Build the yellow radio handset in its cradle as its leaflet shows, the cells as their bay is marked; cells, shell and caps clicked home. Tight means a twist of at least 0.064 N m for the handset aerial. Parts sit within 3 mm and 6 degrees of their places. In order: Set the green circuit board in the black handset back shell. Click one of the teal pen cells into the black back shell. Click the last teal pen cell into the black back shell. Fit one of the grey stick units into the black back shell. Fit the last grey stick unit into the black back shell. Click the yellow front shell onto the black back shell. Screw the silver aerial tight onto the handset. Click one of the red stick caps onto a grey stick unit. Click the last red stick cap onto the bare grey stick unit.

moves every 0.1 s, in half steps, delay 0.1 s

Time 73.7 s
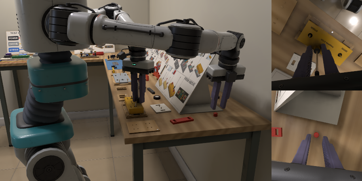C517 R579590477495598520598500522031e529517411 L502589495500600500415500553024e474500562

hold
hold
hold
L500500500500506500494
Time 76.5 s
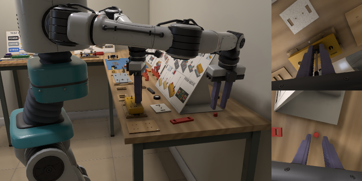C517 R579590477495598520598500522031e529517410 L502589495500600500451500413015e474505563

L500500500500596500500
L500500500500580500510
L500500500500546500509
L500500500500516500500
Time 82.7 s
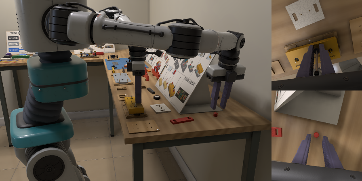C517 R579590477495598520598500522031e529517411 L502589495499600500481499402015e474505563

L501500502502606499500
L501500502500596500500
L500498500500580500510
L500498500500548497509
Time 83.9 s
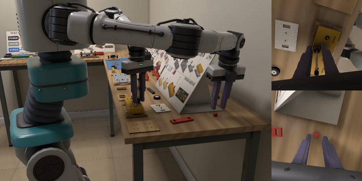C517 R579590477495598520598500522031e529517411 L502589495501600500417501445024e474505563

L500500500498430501500e500492497
L500500500500408500500
L500500500500398500500
L502500499500394500500
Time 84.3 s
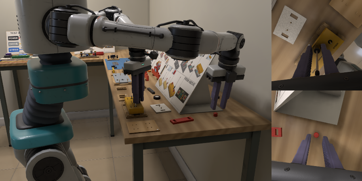C517 R579590477495598520598500522031e529517410 L502589495500600500458500409024e474504563

L500502500500392500500
L500500500500392500500
L500500500500392500500
L500500500500392500500
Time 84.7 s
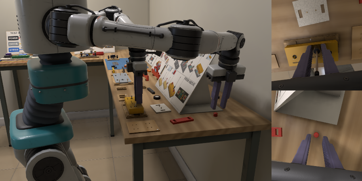C517 R579590477495598520598500522031e529517410 L502589495500600500538500407024e474504563

L500500500500392500500
L500500500500392500500
L500500500500392500500
L500500500500392500500
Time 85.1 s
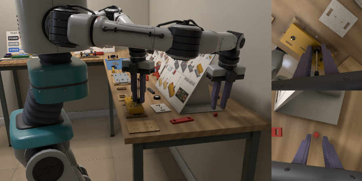C517 R579590477495598520598500522031e529517410 L502589495500600500594500465024e474503563

L500500500499392498500
L500500500499392498500
L500498500500394500500
L500500500500394500500
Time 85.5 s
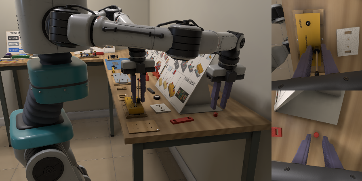C517 R579590477495598520598500522031e529517410 L502589495500600500584500554024e474503563

L500500500500392500500
L501500502500392500500e500490500
L501500502500392500500
L500500500500392500500
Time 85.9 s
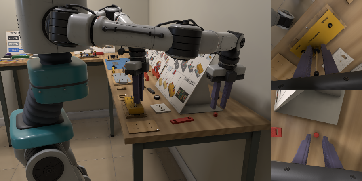C517 R579589477495598520598500522031e529517411 L502589496500600500527500596024e474501563

L499500498500392500500
L500500500500392500500
L500500500500394500500
L500500500500404500500
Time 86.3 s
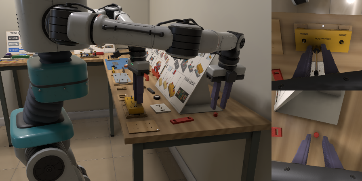C517 R579590477495598520598500522031e529517411 L502589495500600500448500585024e474501563

L500500500500420500485
L500500500500454500500e501488494
L500500500500484500500
hold
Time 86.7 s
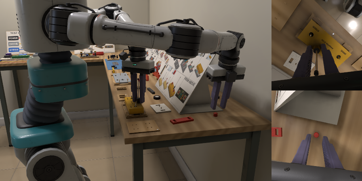C517 R579590477495598520598500522031e529517410 L502589495500600500414500551017e474499562

hold
hold
L500500500501506502494
L500500500501536502500
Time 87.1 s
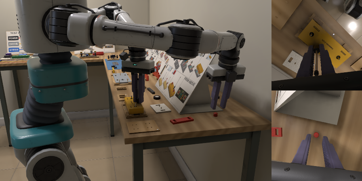C517 R579590477495598520598500522031e529517410 L502589495500600500417500556015e474500562

L500500500500568500500
L500500500500590500500
L500500500500602500500
L500500500500606500500
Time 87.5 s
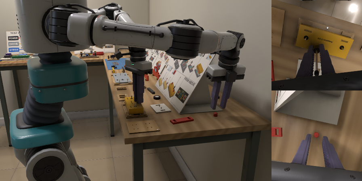C517 R579590477495598520598500522031e529517410 L502589495500600500473500596015e474501562

L500500500500608500500
L500500500500608500500
L500500500500608500500
L498500501500608500500
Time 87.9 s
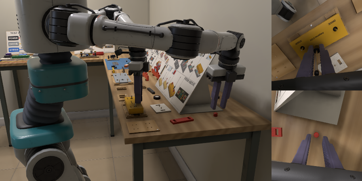C517 R579590477495598520598500522031e529517410 L502589495500600500553500585015e474502563

L498500501500608500500
L500500500500608500500
L500500500501608502500
L501500502500608500500
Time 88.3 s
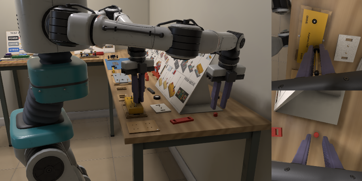C517 R579590477495598520598500522031e529517410 L502589495500600500596500529015e474503563

L500498500500608500500
L501498502500606500500e500498500
L501500502500608500500
L501500502500608500500
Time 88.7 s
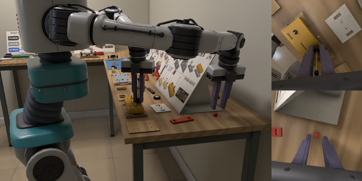C517 R579590477495598520598500522031e529517410 L502589495500600500586500449015e474504563

L501500502502608499500
L503500500502608499500
L503498500500608500500
L503498500500608500500
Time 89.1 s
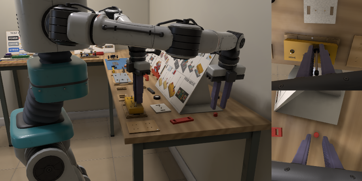C517 R579590477495598520598500522031e529517411 L502589495499600500521500402015e474505563

L502500499499608498500
L502500499500608497500
L502498499500606497500
L502498499500596500500
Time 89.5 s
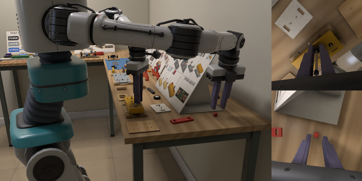C517 R579590477495598520598500522031e529517411 L502589495500600500443500418015e474505563

L501500502500580500510e500496500
L500500500500548500509
hold
hold
